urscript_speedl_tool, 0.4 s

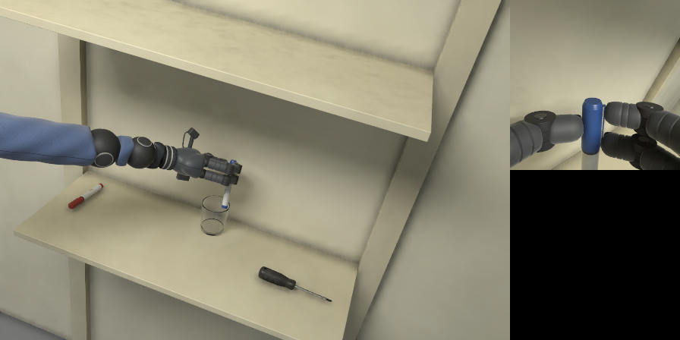R 65 713 1107, 90 26 35, 41 -26 -87, 15, tips 0 -21 158, 15 17 159, -15 16 160. Camera 940, 9 53 84, 99 -17 0

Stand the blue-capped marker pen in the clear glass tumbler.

speedl(in_tool([0.014, -0.044, -0.026, -0.04, 0.34, 0.56]), a=5)
rq_move(255)
set_thumb([0.000, 0.000, 0.000])
set_index([0.000, 0.000, 0.000])
set_middle([0.000, 0.000, 0.000])
